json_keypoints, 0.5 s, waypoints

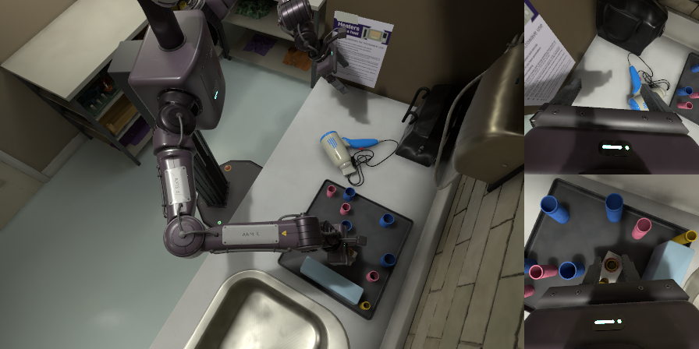R 575 -462 966, 50 0 -86, 0 -100 0, 37. L 553 88 1151, 64 -4 -77, -6 -100 0, 110. Base. Camera 428 -661 1907, -15 44 -89, 99 8 -12
{"right": {"points": [515.0, -461.7, 1069.9, 575.4, -433.3, 966.1, 575.4, -490.4, 966.2]}, "left": {"points": [476.4, 92.0, 1243.0, 549.5, 22.6, 1150.9, 557.4, 152.4, 1151.3]}, "base": [0.0, 0.0, 0.000]}

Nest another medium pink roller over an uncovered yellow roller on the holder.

{"right": {"points": [557.9, -501.6, 1095.1, 618.1, -472.7, 991.1, 617.7, -531.9, 991.3]}, "left": {"points": [476.5, 91.7, 1243.3, 549.8, 22.8, 1151.2, 556.7, 152.6, 1151.2]}, "base": [-0.3, 0.1, 0.000]}
